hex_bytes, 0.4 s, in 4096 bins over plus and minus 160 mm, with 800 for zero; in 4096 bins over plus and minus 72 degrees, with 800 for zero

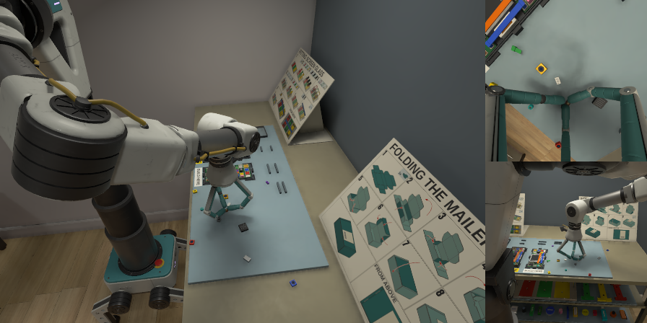R -71 621 545, 0 100 0, 43 0 -90, 7, tips 0 -9 166, 9 4 167, -10 5 167. Base. Camera 633, -2 61 79, 100 4 0

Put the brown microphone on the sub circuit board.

85B45F8008038014ACF95800800800800800800800800800800800800
